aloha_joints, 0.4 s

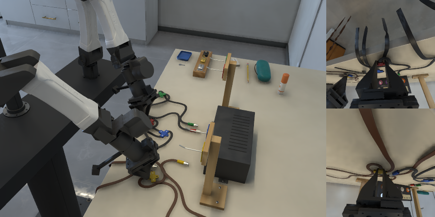R joints 35 38 103 2 94 4, 470 -23 14, 53 29 -80, -49 87 -1, 13. L joints 16 4 150 -7 91 6, 340 218 18, 52 -13 -84, 19 98 -3, 21. Camera 751 -552 761, -31 71 -63, 91 41 2
[0.285, 0.074, 2.626, -0.122, 1.596, 0.098, 0.28, 0.612, 0.662, 1.803, 0.032, 1.639, 0.069, 0.17]

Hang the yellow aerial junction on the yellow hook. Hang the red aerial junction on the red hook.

[0.283, 0.098, 2.586, -0.109, 1.596, 0.093, 0.28, 0.612, 0.662, 1.802, 0.032, 1.639, 0.069, 0.04]
